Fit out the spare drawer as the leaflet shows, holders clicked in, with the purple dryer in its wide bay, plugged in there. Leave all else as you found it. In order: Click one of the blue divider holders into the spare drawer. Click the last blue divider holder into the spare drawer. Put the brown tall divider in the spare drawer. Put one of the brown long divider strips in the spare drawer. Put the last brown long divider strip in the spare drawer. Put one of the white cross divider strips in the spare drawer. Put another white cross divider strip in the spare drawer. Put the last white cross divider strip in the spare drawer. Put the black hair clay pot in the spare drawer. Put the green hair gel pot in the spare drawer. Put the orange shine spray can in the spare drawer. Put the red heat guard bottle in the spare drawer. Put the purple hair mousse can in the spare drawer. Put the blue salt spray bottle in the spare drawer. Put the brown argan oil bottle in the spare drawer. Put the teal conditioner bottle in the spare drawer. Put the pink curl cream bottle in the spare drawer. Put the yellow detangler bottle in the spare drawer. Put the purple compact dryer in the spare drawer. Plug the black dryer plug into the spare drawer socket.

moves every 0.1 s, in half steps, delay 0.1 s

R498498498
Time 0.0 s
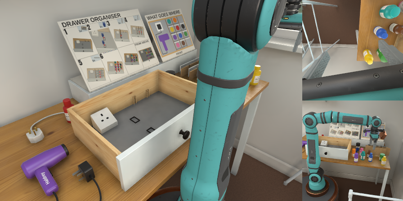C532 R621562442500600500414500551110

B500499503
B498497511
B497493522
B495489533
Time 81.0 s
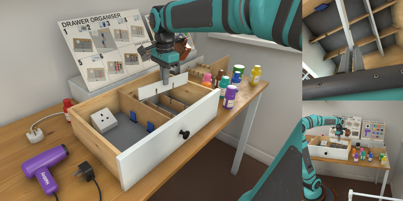C532 R511589420500600500443500582005

R502572498500464500500
R502560500502470500500
R502552498
R502544498
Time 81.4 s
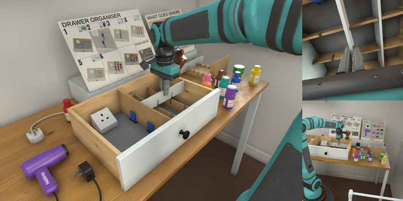C532 R511600420500600500430500572005

R502542498
R500540500
R500542500
R500544498
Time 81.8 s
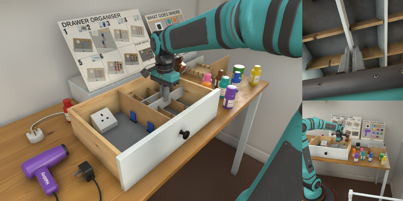C532 R511607420500600500429500571005

R500544498
R502532498
hold
R500504498
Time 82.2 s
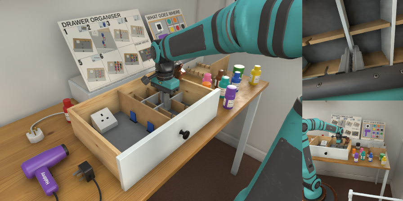C532 R511612420500600500429500571005

R500504498500500500500
hold
hold
R500504498500500500520
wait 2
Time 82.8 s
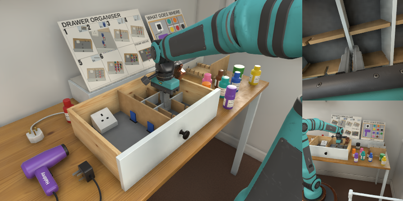C532 R511613420500600500429500571025

hold
R502484498
R502462498
R505430509
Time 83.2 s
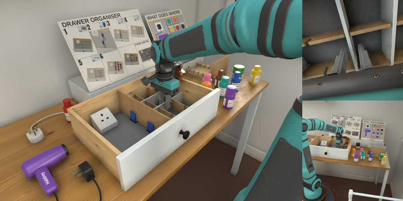C532 R511611420500600500429500571025

R511396525
R523382553500500500503
R534386584
R545406611500500498500
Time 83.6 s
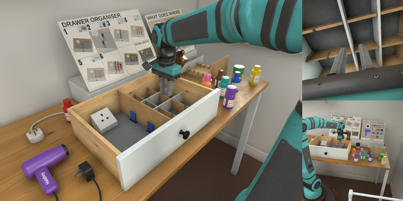C532 R514595427500600500429500571028

R555432632
R561456645502500496504
R565476653
R566488656
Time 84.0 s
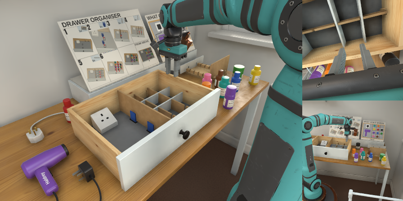C532 R522586448501600501429500571032

R566496658502500496500
R566498658502500496504
R566500658504500496500
R566500658
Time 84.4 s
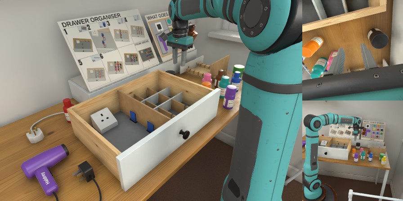C532 R533585473502600501429501571036

R564500655
R564500655504500498504
R564500657
R564500657504500496503
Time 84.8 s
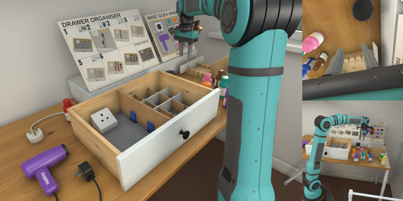C532 R543585498503600503429500571040

R564502657
R563504653
R563506649502502496500
R555510632
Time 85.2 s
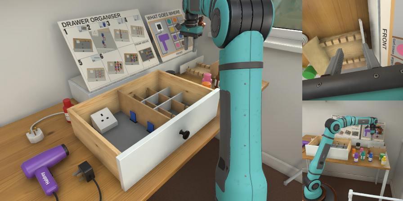C532 R553586522504600504430500571043

R544516603
R527516567502500498503
R514510536
hold
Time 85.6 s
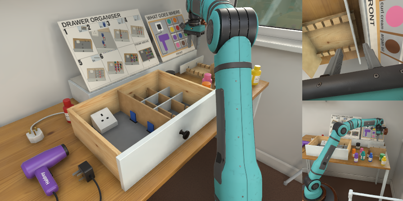C532 R559589536505600504430501571046

hold
hold
hold
R498496498
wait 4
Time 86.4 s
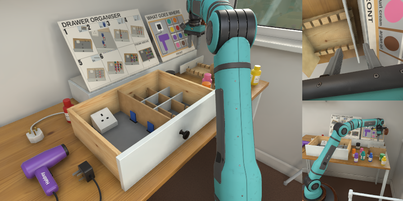C532 R559589537505600505430500571046

R496496498
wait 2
R498516496500500504490
R500536496499500506476
R503562494499500512500
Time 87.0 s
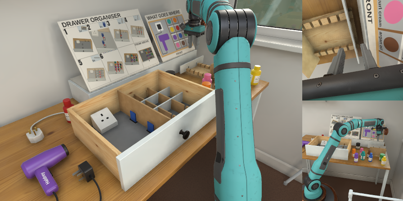C532 R559591536504600504430500571022

R502578496499500514500
R500582496497500512500
R498576498
R496566498
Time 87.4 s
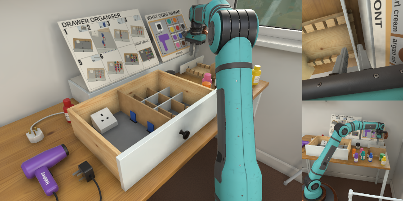C532 R560604536498600503430496571022

R496552498500500502497
R498536498502500500497
R498518498502500500479
hold
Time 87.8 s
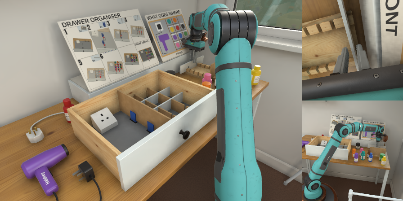C532 R559611536497600503430496571006

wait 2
R498496498
R500476498
R500450496
R500412496
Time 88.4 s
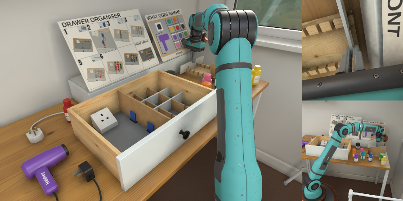C532 R559610536497600503430496571005

R499384492
R495366475
R487364448
R475388407498502500500
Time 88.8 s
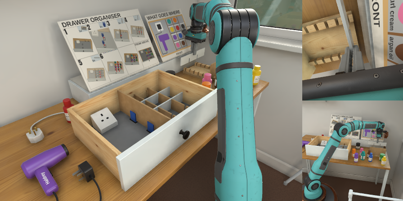C532 R559593534497600503430495571005

R465418372498506500500
R458450347498508500500
R457470337498508498500
R457484331498508498500
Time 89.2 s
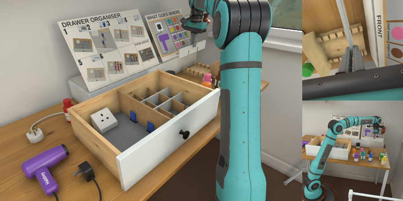C532 R554580515497600503432496573005

R455492330498508498500
R455494329498508500500
R455496329498508500500
R453496328498508500500
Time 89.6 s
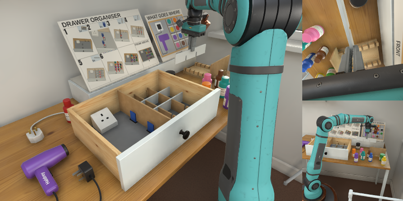C532 R547579489498600503435497576005

R453498328498508500500
R455498329498508500500
R455498329498508500500
R455496329496506500500
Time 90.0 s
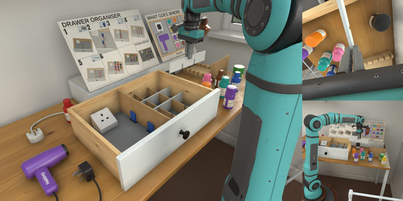C532 R539579463499600502439497579005

R455496330496506500500
R455496330498506500500
R457498331498508500500
R457498333498508500500
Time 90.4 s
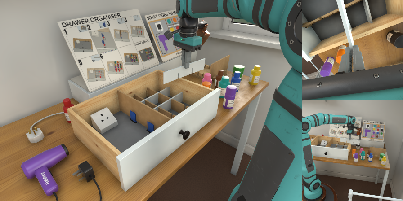C532 R532579436499600501442499581005

R458498339498508500500
R466498364498506500500
R473496395498504500500
R483496436
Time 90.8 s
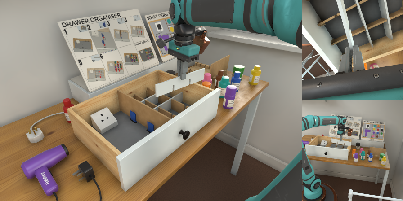C532 R525579412500600501445499584005

hold
hold
hold
hold
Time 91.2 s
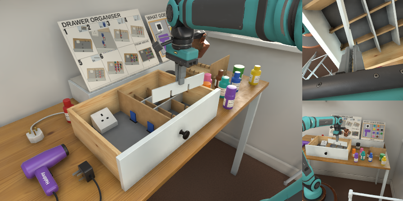C532 R524579407500600500446500584005

hold
hold
R502500498
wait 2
R502498498
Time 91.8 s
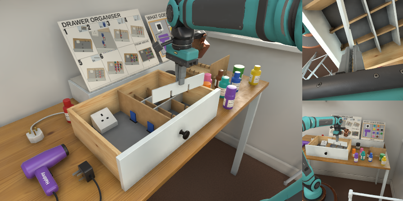C532 R524579407500600500446500584005

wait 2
R500520498
R500544498
R500566498500492500500
R500574500500482500500
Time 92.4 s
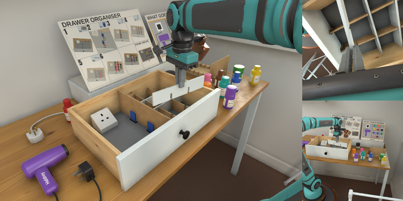C532 R524585407500600500445500583005

R502576500500470500500
R502570500500464500500
R502562498502470500500
R500552498
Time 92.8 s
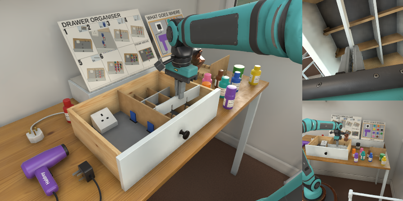C532 R524596407500600500432500573005

R500544498
R500542498500496500500
R500540498
R500540498500500500500
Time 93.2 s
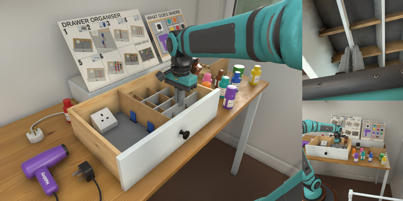C532 R524604407500600500429500570005

R500544498
R500544498
R500532498
hold
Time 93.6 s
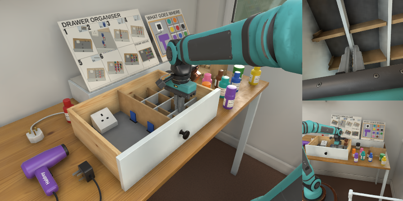C532 R524610407500600500429500571005

hold
hold
R500508498500500500520
hold
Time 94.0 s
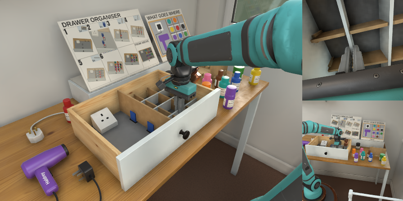C532 R524611407500600500429500571017

hold
hold
R502492498
R502472500
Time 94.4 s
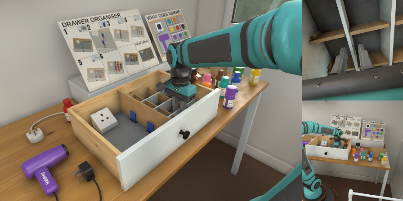C532 R524611407500600500429500571025

R501444506
R499412532
R498390562500500500514
R495396604
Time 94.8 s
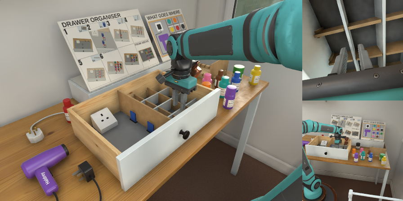C532 R524600411500600500429500571026

R494414634500500500525
R494444658
R494466670500500500510
R494484676
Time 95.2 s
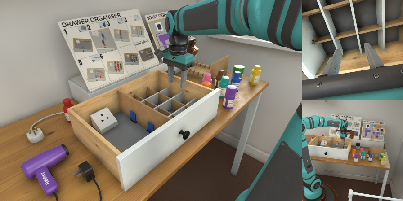C532 R523589433500600500429500571061

R494494678500500500513
R494500678
R494504676500500500510
R494510672
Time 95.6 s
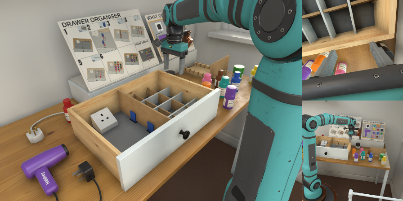C532 R522589461500600499429500571084

R493518662
R494530632
R496536594
R499528552
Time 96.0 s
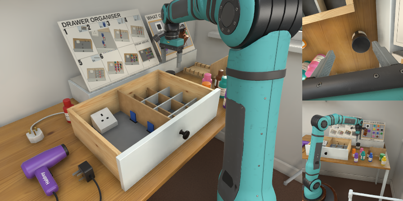C532 R522593484500600499429501571084

hold
hold
hold
hold
R498514500502500498496
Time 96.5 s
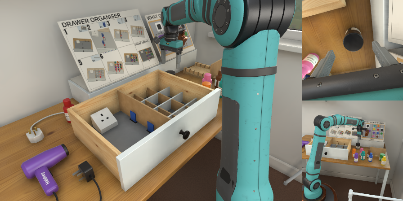C532 R522595487500600499429500571084

R498530498502500498492
R498550498
R498562498500500500500
R498562498
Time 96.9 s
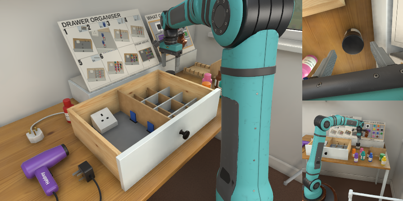C532 R521601487500600500429500571076

R498552498
R500534498
R500516498500500500460
R500504498500500500460
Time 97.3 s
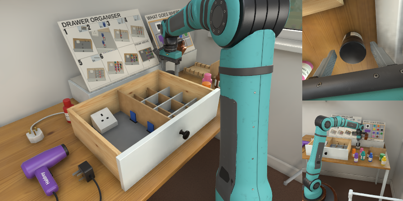C532 R521608487500600500429500571068

R500500498500500500460
R500498498500500500490
R500496498500500500490
R500478498500500500490
R500452496
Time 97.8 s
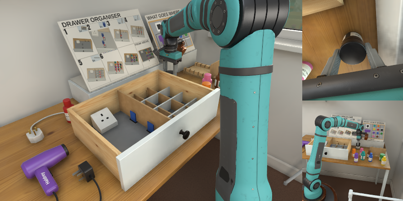C532 R521608487500600500429500571054

R499412492
R500378484
R497358468
R497354449
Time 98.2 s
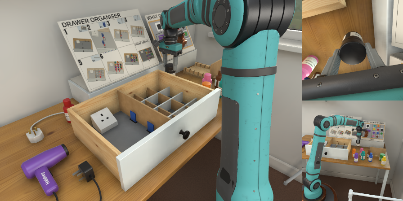C532 R521593485500600500429500571054

R496370419
R495394391
R494428365
R494458349
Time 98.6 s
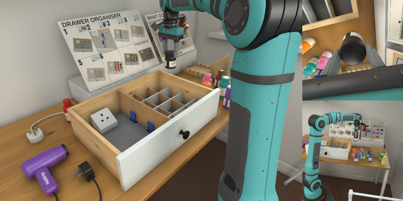C532 R520575471500600500429500571054

R492484344
R491498350
R495510377
R495516409
